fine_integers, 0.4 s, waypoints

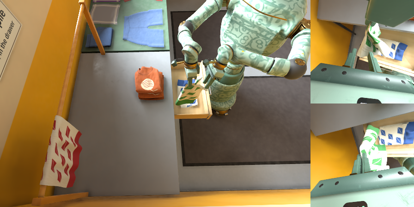R 620 -77 1038, 21 28 -94, -70 -62 -35, 3. L 561 -8 1037, 46 -2 -89, -70 -63 -35, 35. Base. Camera 1126 105 1896, -31 -27 -91, -64 77 -1
62025,-7724,103790,-25481,11298,-1078,338,56089,-769,103744,-25956,12516,-6550,3478,0,0,0

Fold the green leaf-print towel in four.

62153,-7878,104390,-25513,11324,-1141,0,55575,-156,103744,-26158,12781,-7227,4079,3,-2,2
